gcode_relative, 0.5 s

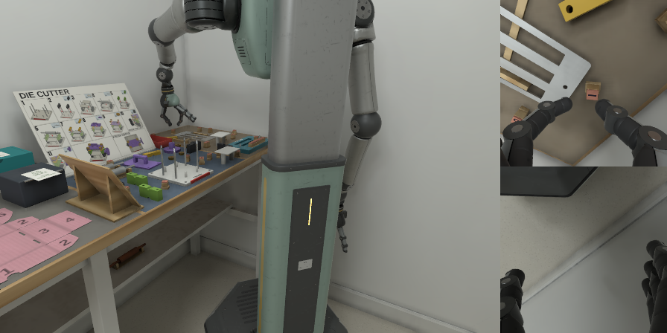R 151 -334 433, 1 -5 -100, 99 11 0, 126, tips 0 -75 145, 23 74 147, 0 74 147, -23 74 147. L 702 284 882, 7 -13 -99, 35 93 -10, 24, tips 0 22 145, 23 -102 129, 0 -20 147, -23 -100 131. Base. Camera -863 419 1207, 89 -31 -34, -32 -95 2

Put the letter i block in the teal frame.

T2 G91 G1 X3.1 Y3.6 Z0.4 A0.0 B0.0 C0.0 S24.2
